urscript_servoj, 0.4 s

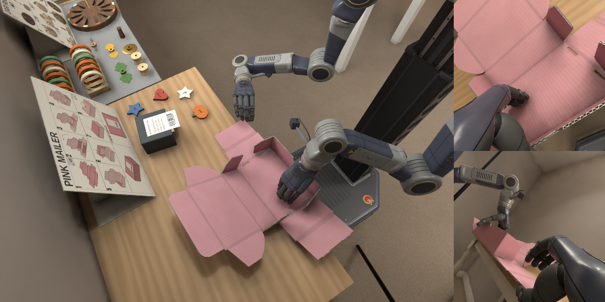R joints 54 10 -9 63 88 -107 -105, 398 -235 27, 38 73 -57, 29 49 82, 42, tips 15 18 124, 21 76 125, 4 75 125, -12 76 122, -27 78 110. L joints 5 18 -40 100 -2 -98 39, 411 50 34, -29 -1 -96, -95 -8 29, 96, tips 15 8 123, 21 -105 124, 4 -106 125, -12 -107 121, -28 -104 102. Torso joints 598. Base. Camera 728 247 832, -21 -44 -87, -87 50 -5
servoj([0.9465, 0.1744, -0.1581, 1.1054, 1.5445, -1.8690, -1.8372]) # right
rq_move(143) # right
set_thumb([0.015, 0.018, 0.124]) # right
set_index([0.021, 0.076, 0.125]) # right
set_middle([0.004, 0.075, 0.125]) # right
set_ring([-0.012, 0.076, 0.122]) # right
set_little([-0.027, 0.078, 0.110]) # right
servoj([0.0868, 0.3122, -0.6971, 1.7408, -0.0321, -1.7154, 0.6789]) # left
rq_move(0) # left
set_thumb([0.015, 0.008, 0.123]) # left
set_index([0.021, -0.105, 0.124]) # left
set_middle([0.004, -0.106, 0.125]) # left
set_ring([-0.012, -0.107, 0.121]) # left
set_little([-0.028, -0.104, 0.102]) # left
set_torso([0.598])
set_base([0.000, 0.000, 0.0000])

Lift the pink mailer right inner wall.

servoj([0.9091, 0.2454, -0.2600, 1.0876, 1.6079, -1.7799, -1.8151]) # right
set_ring([-0.012, 0.076, 0.121]) # right
servoj([0.0878, 0.3209, -0.6830, 1.6876, 0.0231, -1.7242, 0.6667]) # left
set_index([0.021, -0.106, 0.124]) # left
set_middle([0.005, -0.120, 0.124]) # left
set_little([-0.028, -0.104, 0.103]) # left
set_torso([0.596])
set_base([0.000, 0.000, -0.0001])
